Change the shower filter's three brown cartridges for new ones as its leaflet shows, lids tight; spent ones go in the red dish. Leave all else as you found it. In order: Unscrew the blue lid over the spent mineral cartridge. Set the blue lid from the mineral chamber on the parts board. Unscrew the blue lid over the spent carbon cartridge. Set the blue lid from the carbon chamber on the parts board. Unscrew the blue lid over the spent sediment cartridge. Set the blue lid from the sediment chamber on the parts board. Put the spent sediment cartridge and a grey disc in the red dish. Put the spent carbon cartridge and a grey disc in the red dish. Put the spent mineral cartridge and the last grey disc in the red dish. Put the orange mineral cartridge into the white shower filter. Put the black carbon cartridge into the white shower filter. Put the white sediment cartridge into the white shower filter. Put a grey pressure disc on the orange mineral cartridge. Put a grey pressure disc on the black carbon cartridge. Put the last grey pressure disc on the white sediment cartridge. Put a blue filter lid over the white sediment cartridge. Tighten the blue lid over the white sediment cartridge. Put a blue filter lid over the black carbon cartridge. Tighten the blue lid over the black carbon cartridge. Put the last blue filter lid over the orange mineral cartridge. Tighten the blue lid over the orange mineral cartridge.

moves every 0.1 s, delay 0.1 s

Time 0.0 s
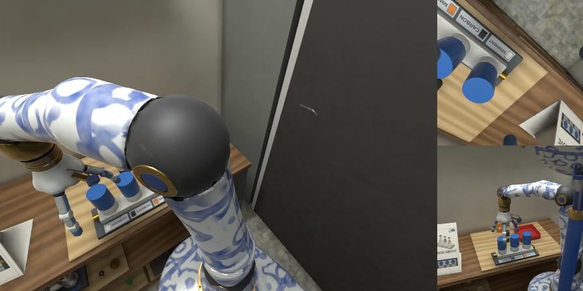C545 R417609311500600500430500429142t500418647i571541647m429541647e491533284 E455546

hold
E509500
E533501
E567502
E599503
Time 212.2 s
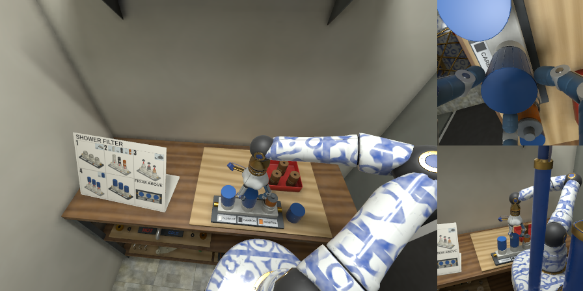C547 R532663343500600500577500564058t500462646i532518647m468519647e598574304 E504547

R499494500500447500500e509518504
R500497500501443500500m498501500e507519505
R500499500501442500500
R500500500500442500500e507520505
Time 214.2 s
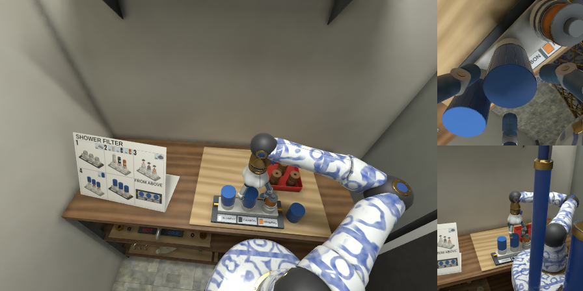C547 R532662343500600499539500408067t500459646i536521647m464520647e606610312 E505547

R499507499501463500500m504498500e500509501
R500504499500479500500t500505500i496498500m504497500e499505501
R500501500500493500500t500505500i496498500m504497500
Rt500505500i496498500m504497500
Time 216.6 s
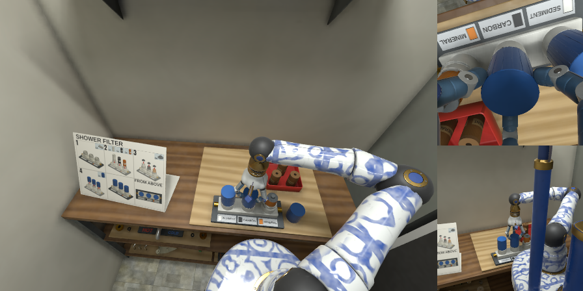C547 R532665343501600500445500584052t500466646i530517646m471517646e605595309 E505547

R500499500499556500500e498486497
R500499500500557500500
R500500500500557500500e498486496
R500499500500555500500
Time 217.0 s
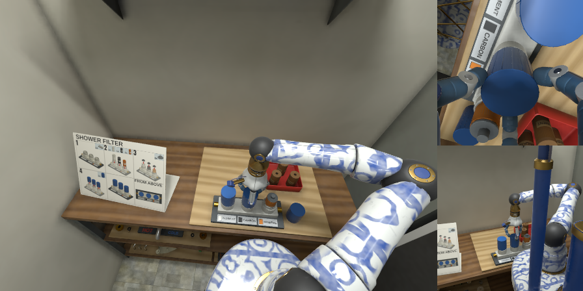C547 R532665343501600500538500592052t500466646i530517646m471517646e603588308 E505547

R500499500500547500500i488492496m511492496e497487497
R500499500500538500500t500508498i491494497m509494497
R500499500500526501500t500503499i497498499m503498499
R500499500500515501500t500499500i500501500m500501500
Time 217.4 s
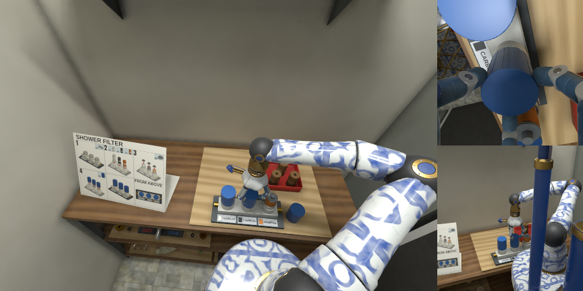C547 R532665343500600500581500559052t500466646i530517646m470517646e602583307 E505547

R500498500500507500500i501501500m499501500
R500497500500499500500t500498500i501501500m498501500e501502500
R500494500500485500500t500498500i502502500m498501500e503506500
R500493500500470500500t500495500i505503500m495502500e504508500
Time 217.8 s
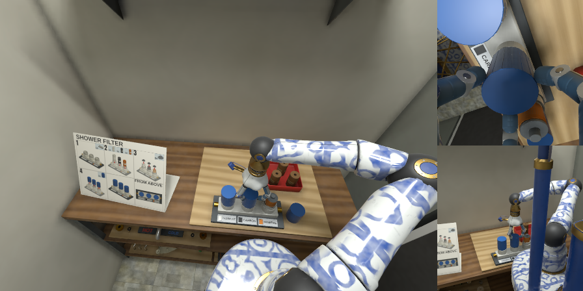C547 R532664343500600500584500555057t500463647i531518647m468518646e602582306 E504547

R500493500500456500500e504511502
R500494500500447500500m497502500e505515503
R500497500501443500500e504517504
R500500500501442500500t500499500m499501500
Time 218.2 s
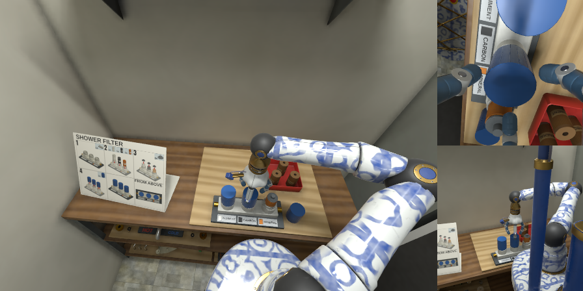C547 R532661343500600500518500598066t500459647i536521647m465520646e604589307 E505547

R500500500500443500500e504517504
R500500500500443500500
R500500500501442500500e502516504
R500500499501442500500e502517504
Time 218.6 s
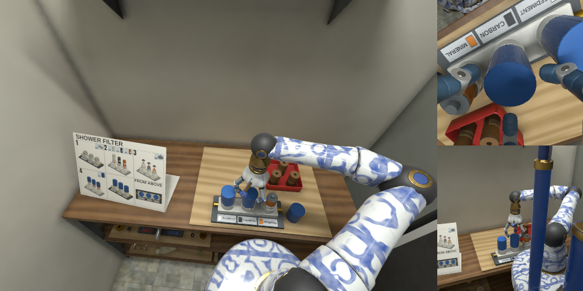C547 R532661343500600500445500584067t500458646i536521647m464521646e605594308 E505547

R500500500500443500500e500516505
R500500500501443499500
R499500500501442500500e500514504
R499500499500442500500
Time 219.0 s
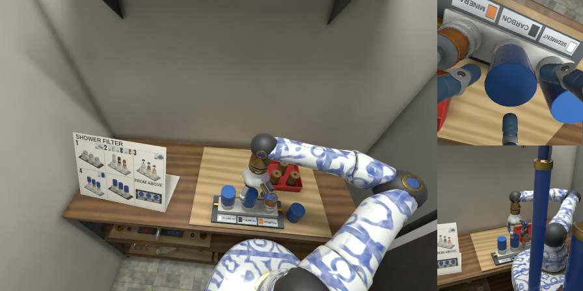C547 R532661343500600500401500511067t500458646i536521647m464521646e606600310 E505547

R500500500500443500500e499513504
R500500500501443500500
R500500500501442500500e501513502
R500500500501442500500
